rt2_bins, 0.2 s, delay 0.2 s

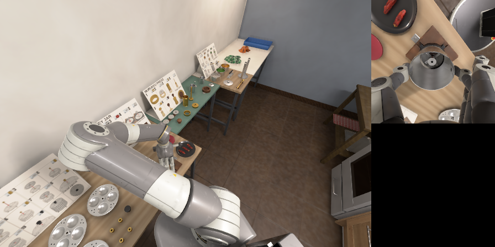R 492 18 113, -1 0 -100, -96 29 0, 90, tips 0 -61 176, 30 101 174, 0 52 178, -30 101 175. Base. Camera 11 121 976, 61 -30 -74, -44 -90 0

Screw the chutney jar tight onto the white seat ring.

0 129 129 128 128 129 56 130 128 128 128 128 128 128 128 128 128 128 128 128 128 128 128
